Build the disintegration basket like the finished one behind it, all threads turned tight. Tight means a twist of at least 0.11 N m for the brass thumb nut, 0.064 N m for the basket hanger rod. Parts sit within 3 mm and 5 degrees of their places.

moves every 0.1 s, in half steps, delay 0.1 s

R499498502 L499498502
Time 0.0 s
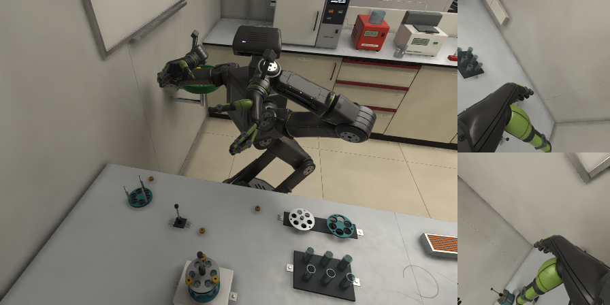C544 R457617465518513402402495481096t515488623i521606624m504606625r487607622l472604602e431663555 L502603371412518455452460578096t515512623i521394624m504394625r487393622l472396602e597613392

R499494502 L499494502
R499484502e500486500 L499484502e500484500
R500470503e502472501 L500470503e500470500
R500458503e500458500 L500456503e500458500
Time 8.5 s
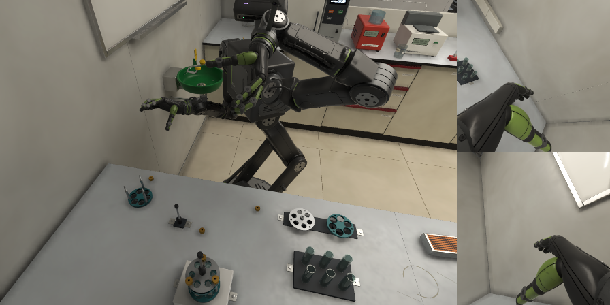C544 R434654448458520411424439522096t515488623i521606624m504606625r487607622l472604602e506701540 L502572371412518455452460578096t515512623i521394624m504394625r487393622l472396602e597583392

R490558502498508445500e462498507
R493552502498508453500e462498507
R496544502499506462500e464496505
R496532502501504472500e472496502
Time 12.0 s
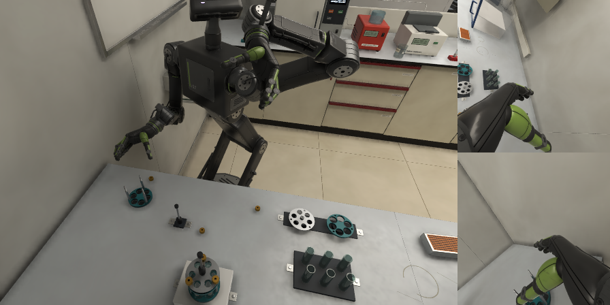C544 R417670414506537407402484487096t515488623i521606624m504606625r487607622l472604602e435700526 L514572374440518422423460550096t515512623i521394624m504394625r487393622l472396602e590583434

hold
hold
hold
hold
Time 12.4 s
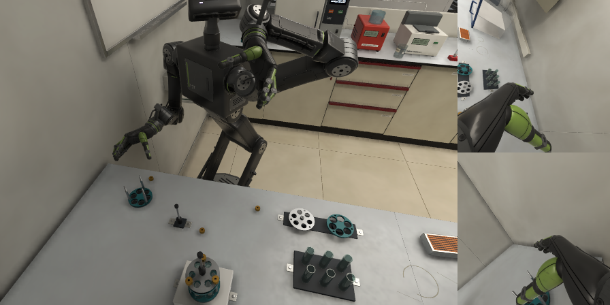C544 R416670414506537407402484487096t515488623i521606624m504606625r487607622l472604602e434700526 L513572374440518422423460550096t515512623i521394624m504394625r487393622l472396602e590583434

hold
Li501500500r500511501l500502501
Li502500500m501500500r500542494l502524507
Lm502500500r502564467l506554496
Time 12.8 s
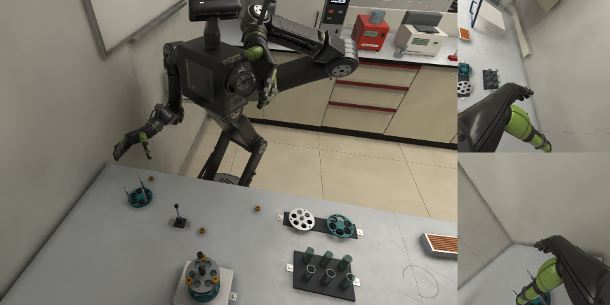C544 R416670414506537407402484487096t515488623i521606624m504606625r487607622l472604602e434700526 L513572374440518422423460550096t515512623i522395624m504394625r487400622l472397603e590583434

Li502500500r503552448l507562468
Lr502525456l504539454
Ll502512463
Lr500500495l500499483
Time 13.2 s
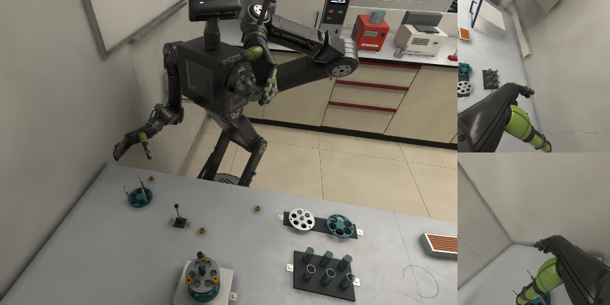C544 R416670414506537407402484487096t515488623i521606624m504606625r487607622l472604602e434700526 L513572374440518422423460550096t515512623i524395624m506394625r490461573l478462570e590583434

Lr500499495l501499494
R499508507500502500500e499500507 L498506499506500502500r500500498l500500498
R503522515500506500500e494500519 L501520496516498509500r500500498
R506532521500510500500e491500526 L504536490528496514500r500500498
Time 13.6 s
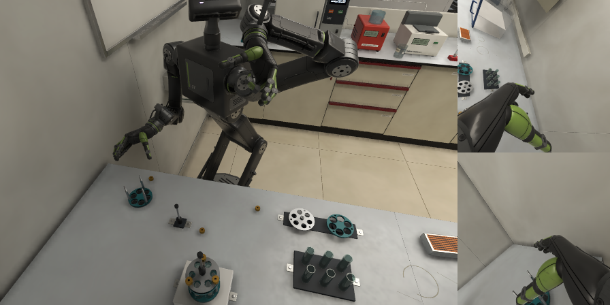C544 R416672415505537407402484488096t515488623i521606624m504606625r487607622l472604602e434700528 L514574374440520423424457549096t515512623i524395624m506394625r490460568l479461560e590583433

R504536522500512500500e491500526 L506548487535496517500r500500498
R504536522500512500500e490500523 L509562481544496522500r500499499
R506536521500510500500e489498522 L510572477551494526500
R504536520501510498500e499500520 L507574480554494529500
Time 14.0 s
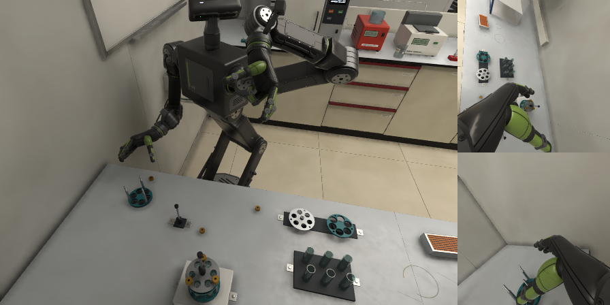C544 R418679420497537407401483497096t515488623i521606624m504606625r487607622l472604602e432700534 L515587370438532428431434530096t515512623i524395624m506394625r490460566l478461560e590590426

R504534520501510498500e513502519 L501574487556494530500e502548464
R504536522500510500500e521504521 L494572495557494529500e503532481
R504534522500512500500e524502521 L486568501556494530500e500528484
R506534524500512500500 L479562509556492530500
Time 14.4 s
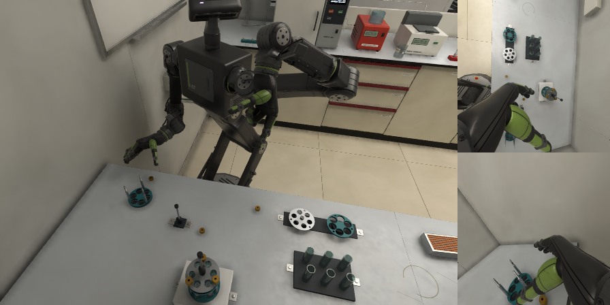C544 R419688424490537408401484504096t515488623i521606624m504606625r487607622l472604602e435700539 L515604368432546442448415494096t515512623i524395624m506394625r490460567l478461560e591599420

R506534521500510500500 L477558512556490530500
R504532520500510500500 L475552513555488532500
R504528517500508500500 L471542515553486533500
R502518513500506500500 L470534516552482532500
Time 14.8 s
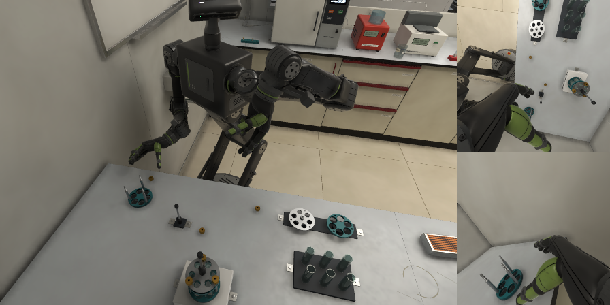C544 R420695428482537409402484512096t515488623i521606624m504606625r487607622l472604602e440700542 L510616371425549457472416454096t515512623i524395624m506394625r490460567l478461560e591606417

L471526515550478530500
L474520512550476530500
L478514507548472531500
L480508501546468529500
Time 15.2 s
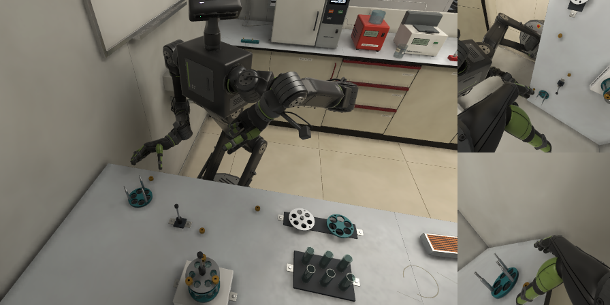C544 R420697430481537409402483514096t515488623i521606624m504606625r487607622l472604602e441700543 L504622374420546462501438422096t515512623i524395624m506394625r490460567l478461560e592606420

L484502497545466528500
L489500491543464530500
L493498486542460528500
L500496482540458527500
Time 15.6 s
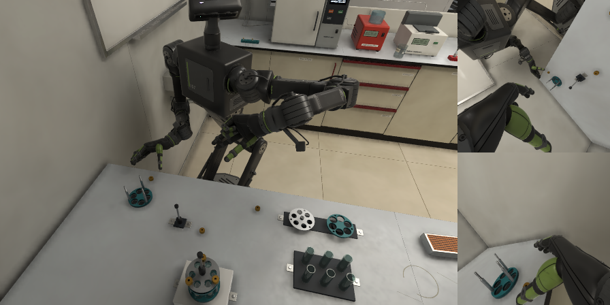C544 R420697429481537409402484514096t515488623i521606624m504606625r487607622l472604602e441700543 L502623372422543455535471411096t515512623i524395624m506394625r490460567l478461560e595605425

L504498477540460527500
L511498472540458527500
L518498468539456526500
L523500464537456524500
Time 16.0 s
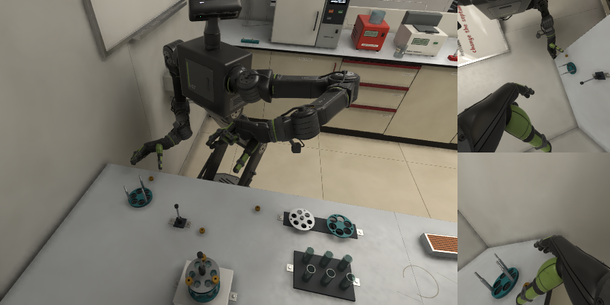C544 R420696429481537409402484514096t515488623i521606624m504606625r487607622l472604602e441700543 L504623365429544444565508424096t515512623i524395624m506394625r490460567l478461560e597604431

L527502463536454526500
L534504461534452525500
L541508462534452525500
L550512461534452525500
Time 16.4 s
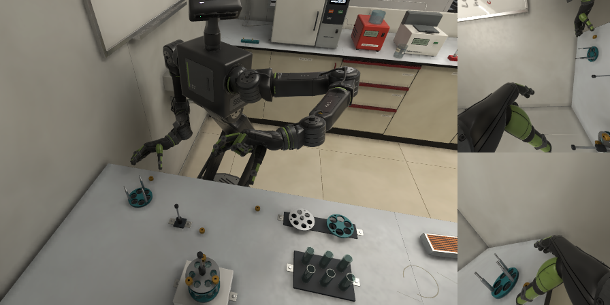C544 R420696429481537409402484514096t515488623i521606624m504606625r487607622l472604602e441700543 L512624356443548434582540458096t515512623i524395624m506394625r490460567l478461560e600604438

L555516461533452523500
L560520462533452523500
L563522464533450523500
L569526467531448522500
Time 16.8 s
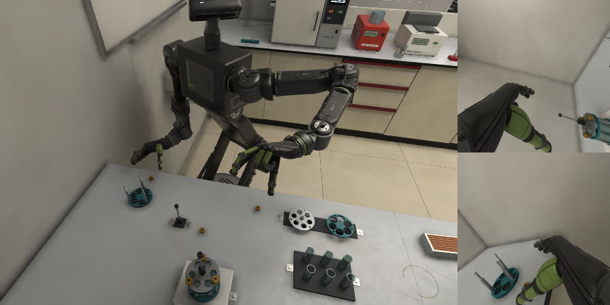C544 R420696429481537409402483514096t515488623i521606624m504606625r487607622l472604602e441700543 L525629347459557429580560502096t515512623i524395624m506394625r490460567l478461560e602605445

L575530472531450522500
L579534479533448520500
L584540483531448519500
L587542488531448519500
